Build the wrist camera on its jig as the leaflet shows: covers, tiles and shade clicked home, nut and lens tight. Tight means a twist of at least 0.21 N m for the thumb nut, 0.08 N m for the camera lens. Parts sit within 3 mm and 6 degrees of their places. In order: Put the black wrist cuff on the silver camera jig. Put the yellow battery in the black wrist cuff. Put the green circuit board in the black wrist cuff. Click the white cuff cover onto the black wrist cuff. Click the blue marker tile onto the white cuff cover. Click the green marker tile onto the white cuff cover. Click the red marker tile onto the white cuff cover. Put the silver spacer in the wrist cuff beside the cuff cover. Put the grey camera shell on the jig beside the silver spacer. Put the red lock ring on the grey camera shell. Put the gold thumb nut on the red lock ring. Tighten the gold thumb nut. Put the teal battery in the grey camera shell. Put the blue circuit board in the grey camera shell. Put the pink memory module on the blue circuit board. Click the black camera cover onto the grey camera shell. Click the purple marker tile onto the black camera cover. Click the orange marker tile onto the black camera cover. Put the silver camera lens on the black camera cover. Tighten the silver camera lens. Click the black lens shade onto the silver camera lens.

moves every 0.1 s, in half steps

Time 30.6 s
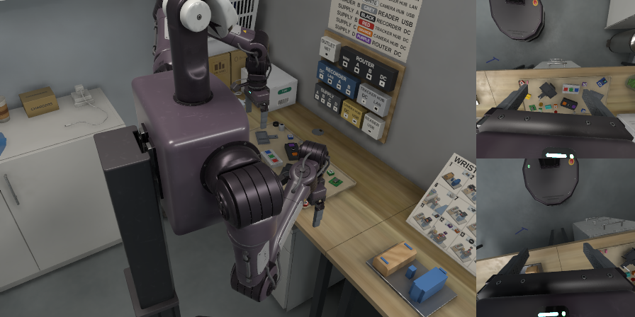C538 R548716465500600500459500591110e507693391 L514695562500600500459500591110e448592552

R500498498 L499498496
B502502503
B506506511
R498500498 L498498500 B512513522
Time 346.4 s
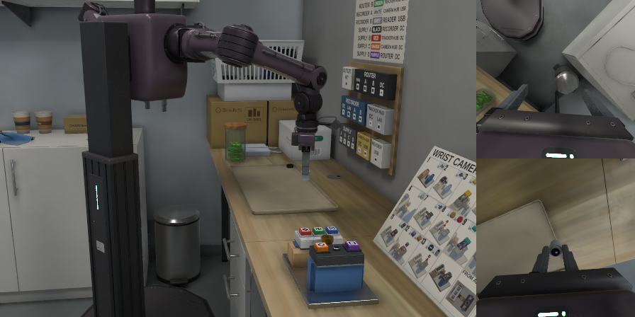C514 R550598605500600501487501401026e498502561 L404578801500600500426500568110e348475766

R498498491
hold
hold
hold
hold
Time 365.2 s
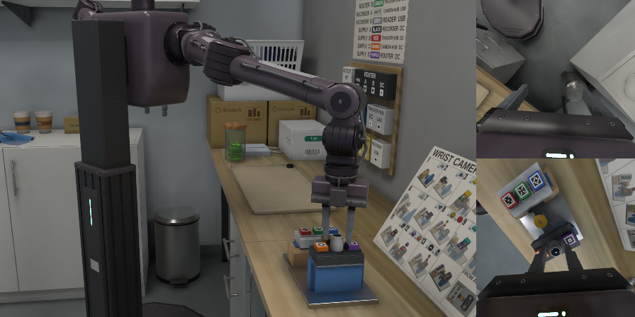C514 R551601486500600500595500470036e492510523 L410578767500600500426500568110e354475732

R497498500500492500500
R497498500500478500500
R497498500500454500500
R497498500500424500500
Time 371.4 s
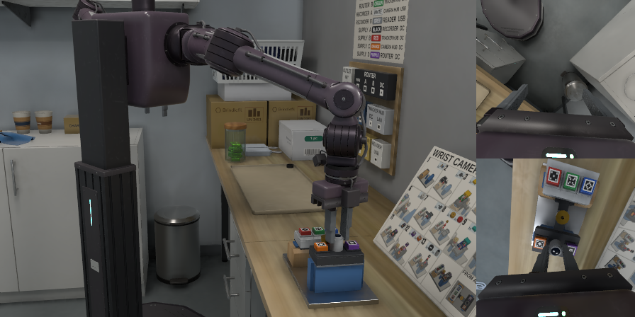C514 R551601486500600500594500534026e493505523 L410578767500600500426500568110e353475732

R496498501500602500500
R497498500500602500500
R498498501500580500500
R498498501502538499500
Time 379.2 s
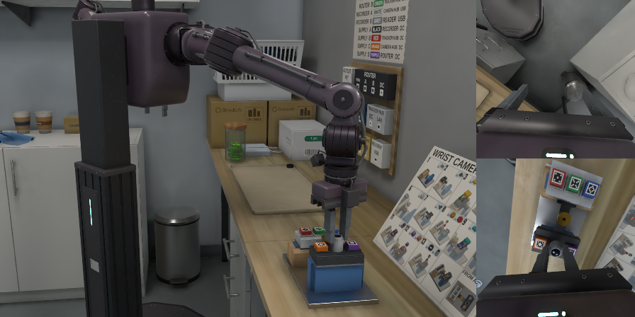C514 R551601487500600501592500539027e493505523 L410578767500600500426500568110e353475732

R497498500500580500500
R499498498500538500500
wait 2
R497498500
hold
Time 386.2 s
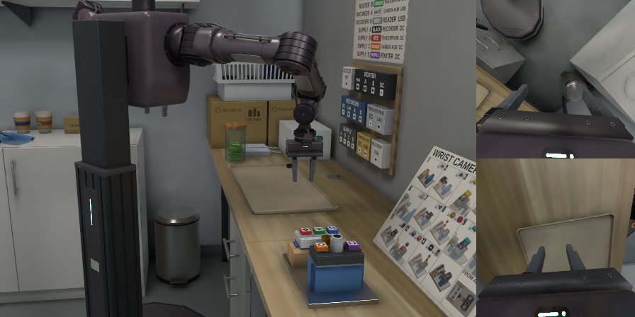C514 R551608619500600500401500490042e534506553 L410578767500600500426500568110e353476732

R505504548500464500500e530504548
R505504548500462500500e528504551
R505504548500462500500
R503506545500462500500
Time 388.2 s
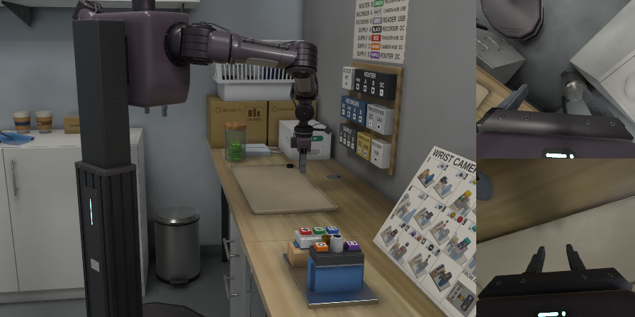C514 R558615675500600500497500400042e544512608 L410578767500600500426500568110e353475732

R510510582502468499500
R510510585502474499500
R508508571500484500500
R506506552500492500500
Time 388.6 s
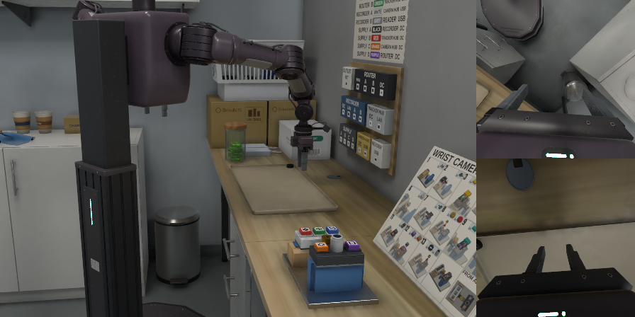C514 R560618693499600500514500401042e537515628 L410578767500600500426500568110e353475732

R503502528
hold
hold
hold
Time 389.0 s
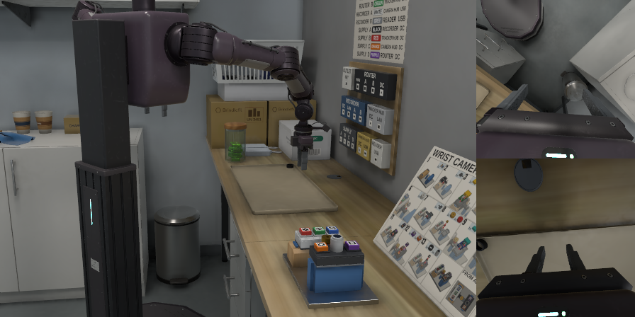C514 R561618695500600500515500401042e535516633 L410578767500600500426500568110e353476732

hold
hold
R499498496
hold
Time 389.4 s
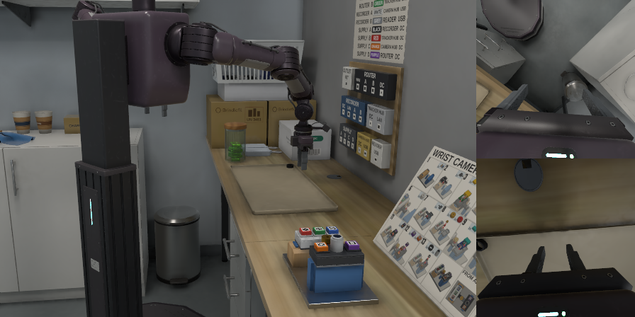C514 R561618695500600500515500401042e535516633 L410578767500600500426500568110e353476732

hold
hold
R499500496
hold
B502503500
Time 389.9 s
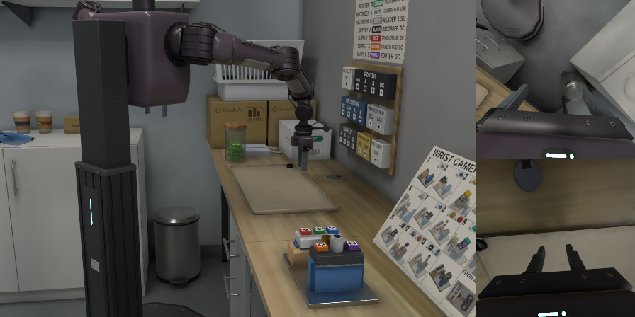C514 R561618695500600500515500401042e535516633 L410578767500600500426500568110e353476732

B509510500
B519520500
R498500504 B528530500
B534538500
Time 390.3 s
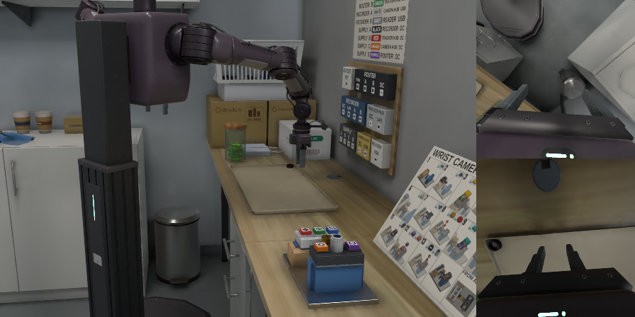C514 R560618707499600501514501401042e533516644 L409578780500600500426500568110e352475743

B538543500
B540545500
B539543500
B534537500
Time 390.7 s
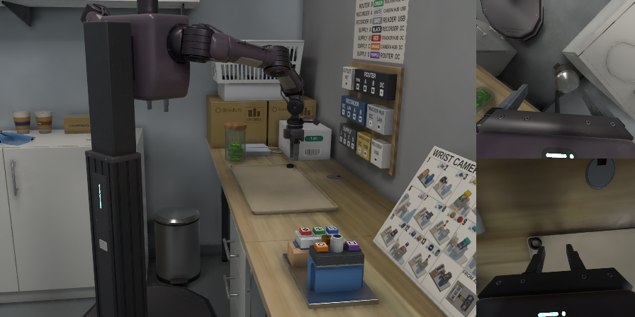C514 R557618734500600500515500401042e531516669 L406579807500600499426501568110e349476768

B527530500
B519522500
B510511500
hold
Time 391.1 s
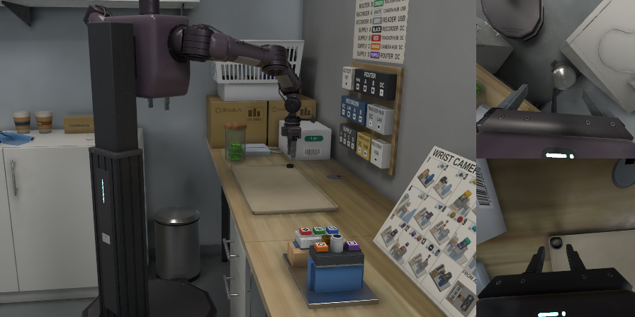C514 R556618745500600500515500401042e531516681 L405579817500600499427501568110e348476781

hold
hold
hold
hold
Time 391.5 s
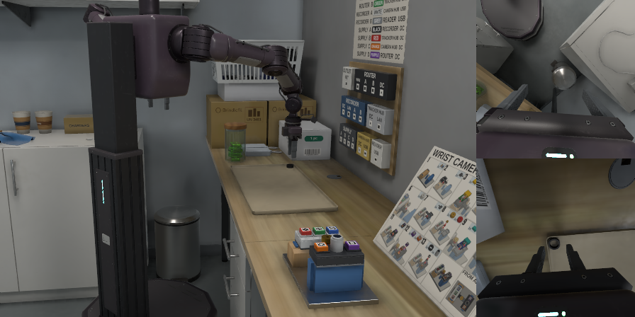C514 R556618744500600500514500401042e530516682 L405578816500600500426500568110e348475781

hold
hold
hold
hold
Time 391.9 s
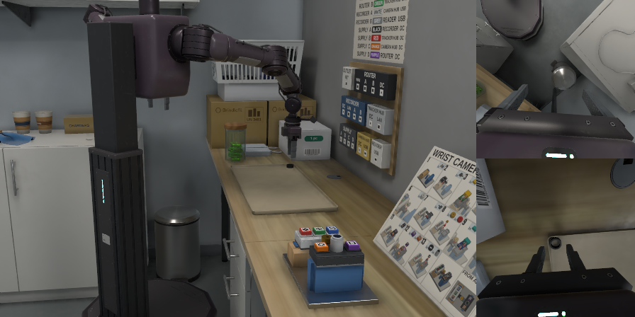C514 R556618744500600500515500401042e530516682 L405578816500600500426500568110e348476781

R498502497
R495516496
R490532497
R492542496
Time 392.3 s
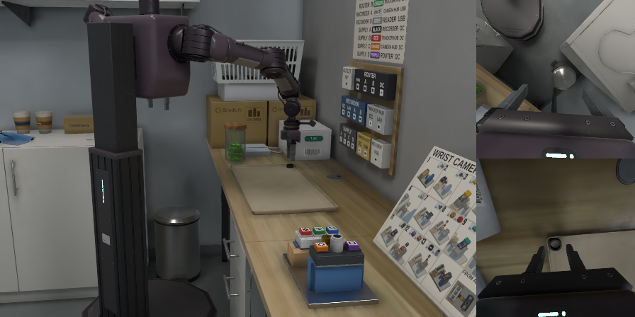C514 R555623744500600500515500401042e529518683 L405578817500600500426500568110e348476781

R495540496
R496532495
R499520496
R499510496
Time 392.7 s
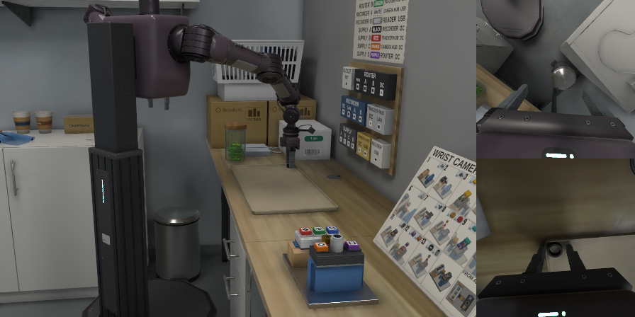C514 R555630744500600500515500401042e526523685 L405578816500600500426500568110e348476781

hold
hold
R499498496500500500481
hold
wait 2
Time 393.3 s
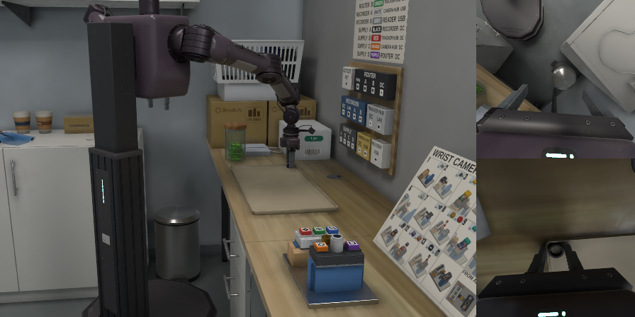C514 R555630744500600500515500401033e526523686 L405578816500600500426500568110e348476781

hold
hold
hold
hold
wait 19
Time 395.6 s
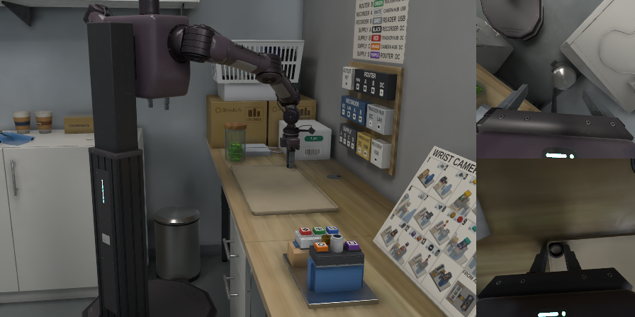C514 R555630744500600500514500401032e526523686 L405578816500600500426500568110e348476781

hold
hold
hold
hold
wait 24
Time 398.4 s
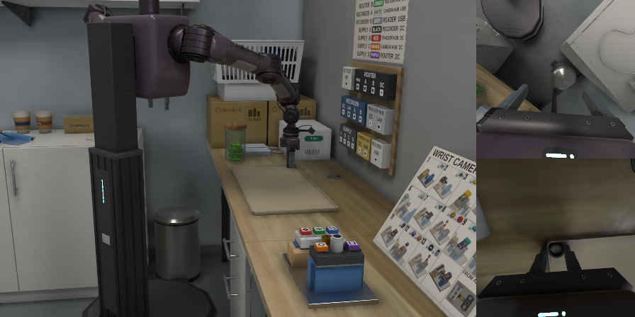C514 R555630744500600500514500401032e526523686 L405578816500600500426500568110e348476781

hold
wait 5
R499498496502500499514
R499498496502500499510
hold
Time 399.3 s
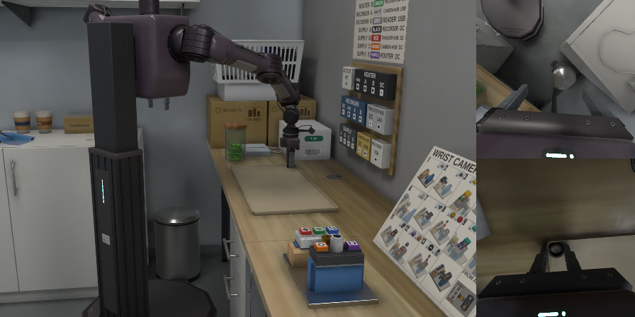C514 R555630744500600500514500401032e526523685 L405578817500600500426500568110e348476781

hold
hold
hold
R498496497
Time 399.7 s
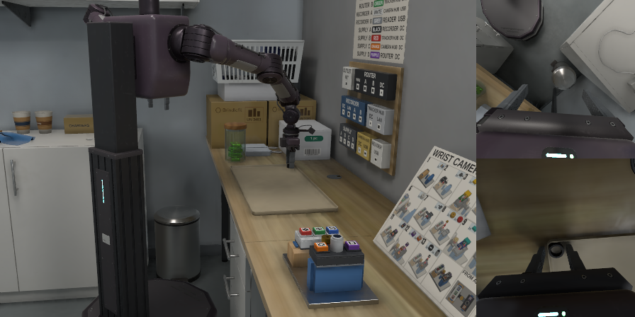C514 R555630744500600500514500401042e526523685 L405578816500600500426500568110e348476781

R498480497
R498460497
R499448496
R499450496
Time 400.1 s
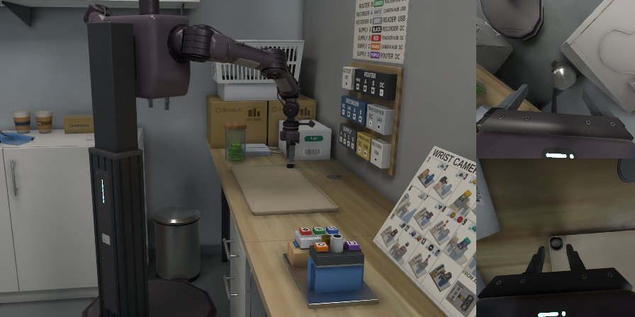C514 R555621744500600501514501401042e530519682 L405578816500600500426500568110e348476781

R499466496
R498486497
hold
hold
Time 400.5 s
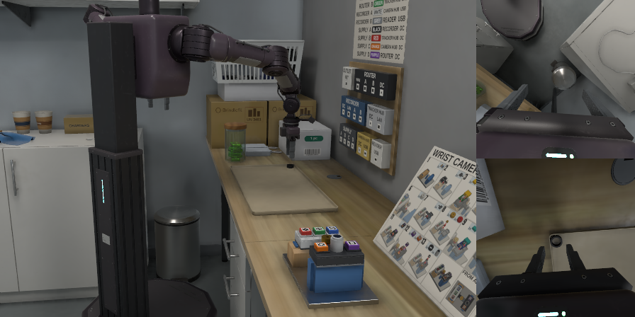C514 R555619744500600501514500401042e531516681 L405578817500600500426500568110e348476781

R499516496
R501534494
R501542494498500501500
R500540497
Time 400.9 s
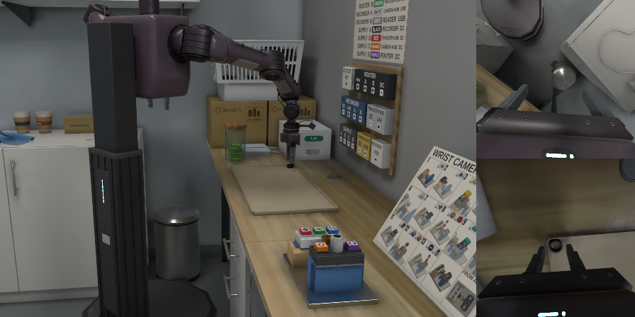C514 R555626744499600500514500401042e528520683 L405578816500600500426500568110e348476781

R499532496
R499520496
R499508496502500499500
hold
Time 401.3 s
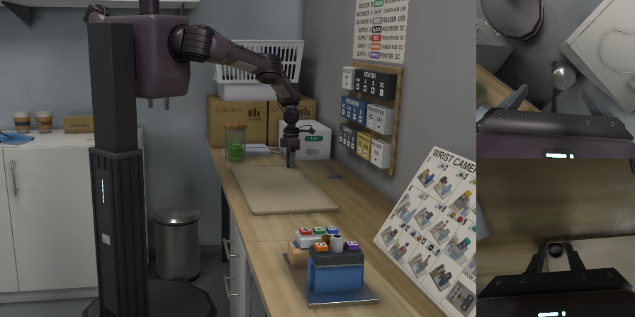C514 R555630743500600500514500401042e526523685 L405578816500600500426500568110e348476781

hold
R498498497500500500481
hold
hold
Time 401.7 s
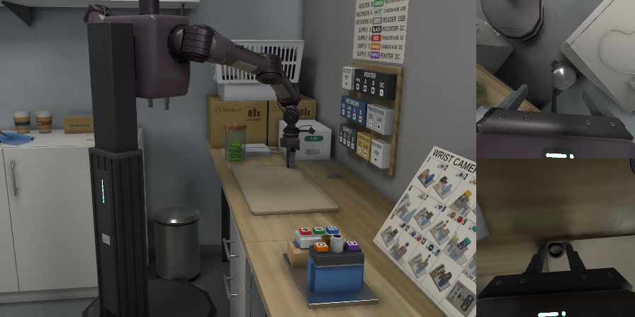C514 R555630744500600500514500401042e526523685 L405578817500600500426500568110e348476781

R499498496
hold
hold
hold
hold
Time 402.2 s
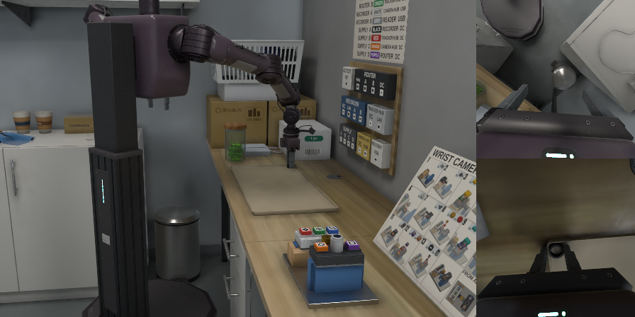C514 R555630744500600500514500401032e526523685 L405578816500600500426500568110e348476781

hold
hold
hold
hold
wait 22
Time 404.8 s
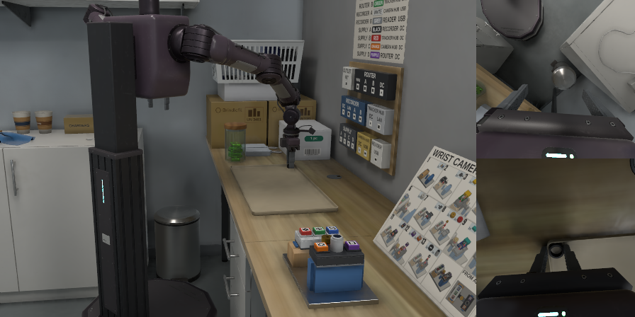C514 R555630744500600500514500401032e526523685 L405578816500600500426500568110e348476781

hold
hold
hold
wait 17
R498498494
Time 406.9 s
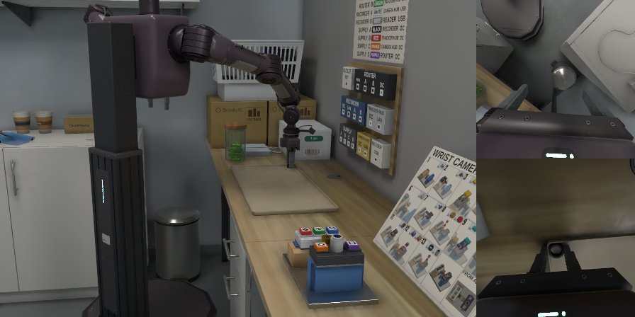C514 R555630744500600500514500401032e526523685 L405578816500600500426500568110e348476781

hold
hold
R499498496
hold
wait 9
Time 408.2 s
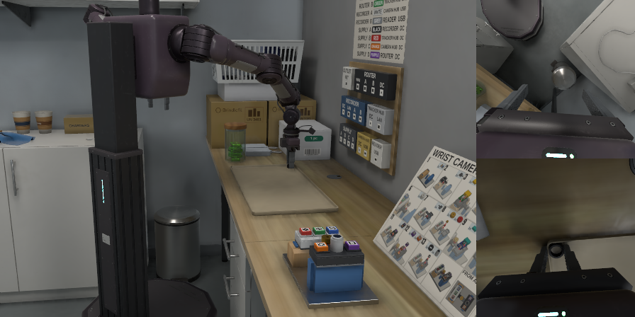C514 R555630743500600500514500401032e526523685 L405578816500600500426500568110e348475781

R498474491
R498448484
R498428464
R495424439498502501500
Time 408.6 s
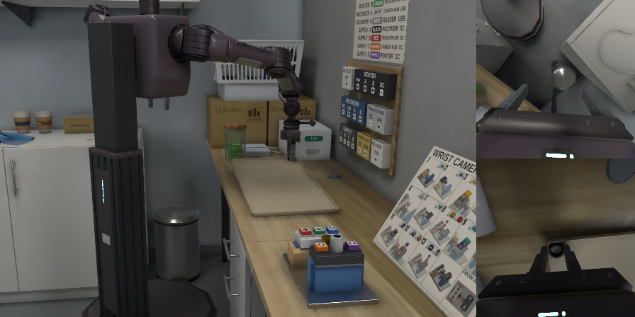C514 R555619738501600500514500401032e533517677 L405578817500600500426500568110e348476781

R494434418498508501500
R493452403500516503500e534466408
R495468395500526503500
R495476395498532501500
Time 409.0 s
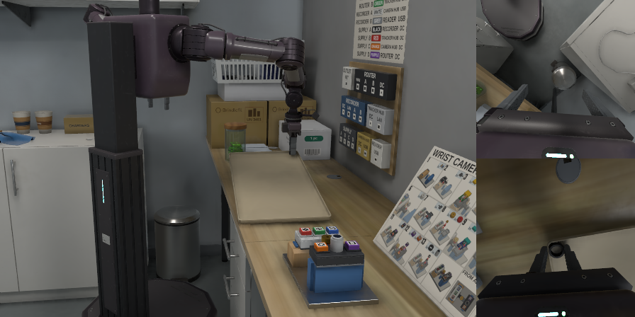C514 R554609718500600501499501400033e541509654 L405578816500600500426500568110e348475781

R494482393497536502500
R492484392498538501500
R494486390498538501500
R492486392498538501500
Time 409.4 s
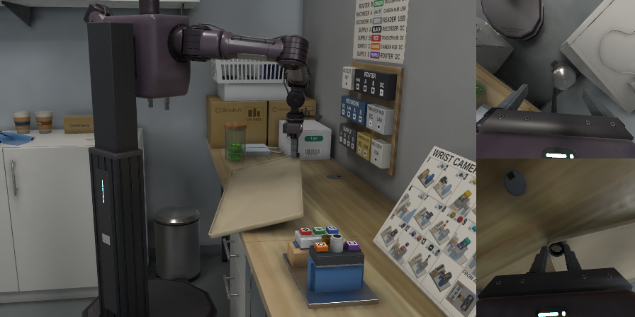C514 R553606694501600500472500404032e540508630 L405578816500600500426500568110e348475781

R494484393500538503500
R495484395500538503500
R495486395498536501500
R496486394497532500500
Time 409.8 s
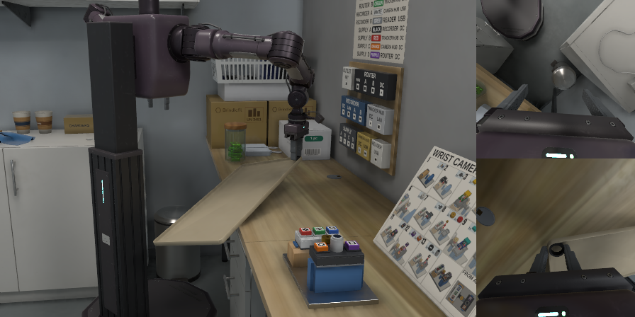C514 R552603671500600501446500416032e533505609 L405578816500600500426500568110e348475781

R496486394497534500500
R494486393498536501500
R494486393500536500500
R496486394499536498500e434490434
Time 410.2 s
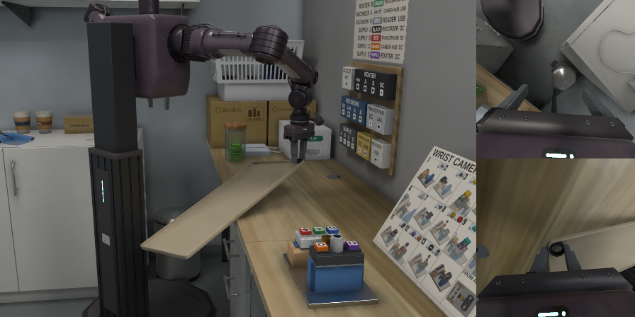C514 R551600648500600501425501434033e519502590 L405578816500600500426500568110e348475781

R495486392497534500500e433494442
R495484395498534501500e432496451
R495486399498528501500e434494457
R493488406498522501500
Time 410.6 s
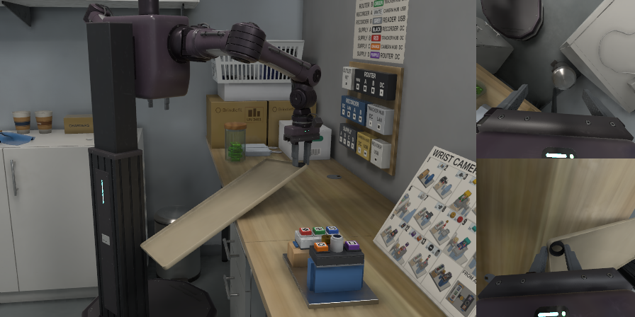C514 R550597626500600501412500453033e503500578 L405578816500600500426500568110e349475781

R496490424498512501500
R499492444
R498494470498502501500
hold
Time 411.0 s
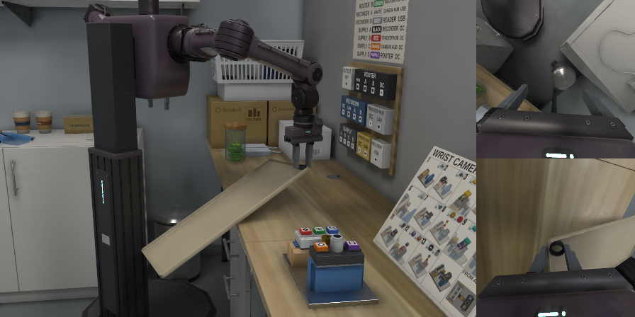C514 R549596616499600500410500457034e495499575 L405578816500600500426500568110e349475781

hold
hold
hold
hold
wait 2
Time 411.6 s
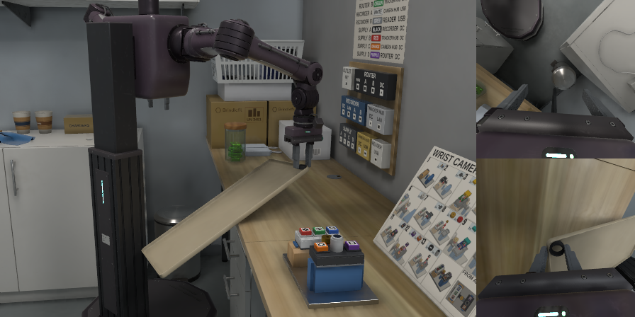C514 R549596616499600500410500457033e495499575 L405578816500600500426500568110e349475781

hold
hold
hold
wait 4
B499499500
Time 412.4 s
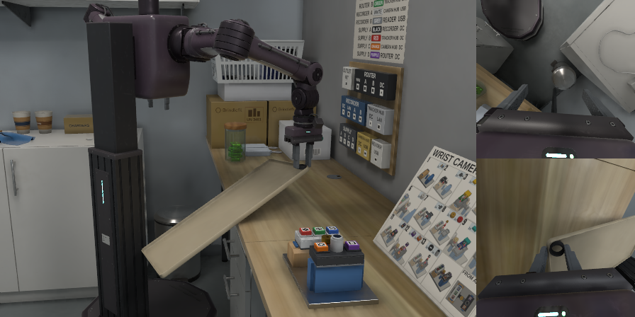C514 R549596616500600500410500457033e495499575 L405578816500600500426500568110e349475781

B498498500
B497496500
B496495500
B495495500
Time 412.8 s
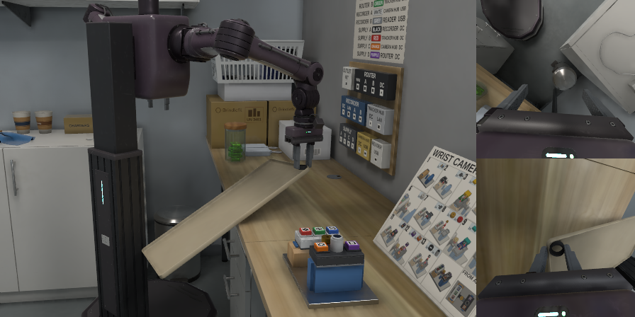C514 R550596614500600500410500457033e496499573 L406578814500600500426500568110e349475779

B494494500
B494493500
B493493500
B493493500
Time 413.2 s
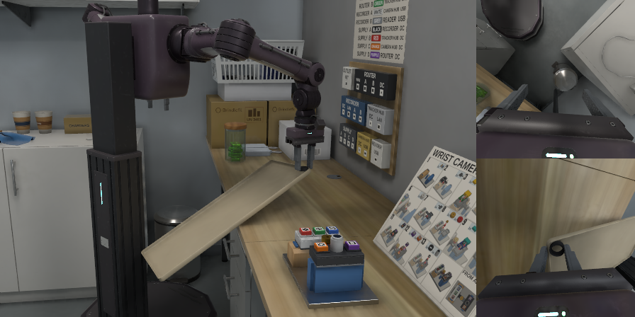C514 R550596610499600500410500457033e496499569 L406578810500600500426500568110e349475775

B493493500
B493492501
B493492501
B494493500
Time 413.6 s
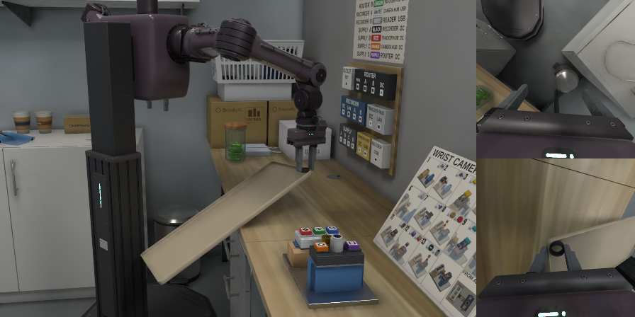C514 R550596606500600500410500457033e497499565 L406578806500600500426500568110e349475771

B494494499
B495495500
B495495500
R499498498 B496496500
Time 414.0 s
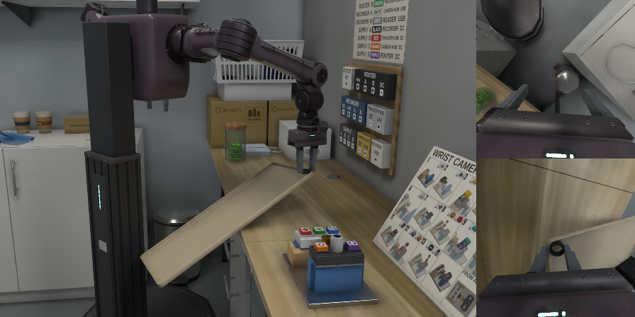C514 R550596602499600500410500457033e497499561 L406578802500600500426500568110e350475767

B497497500
B498498500
hold
hold
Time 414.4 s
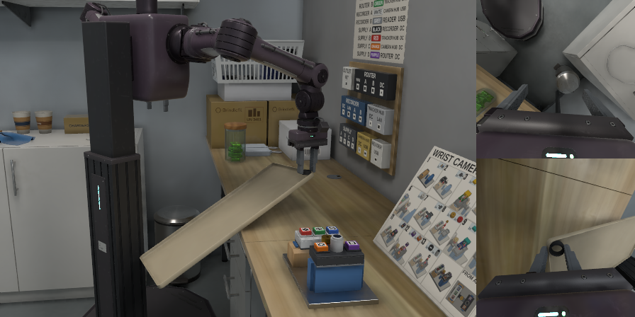C514 R551596601499600500410500457033e497499560 L407578801500600500426500568110e350475766

B499499500
B498497500
B497496501
B496496501
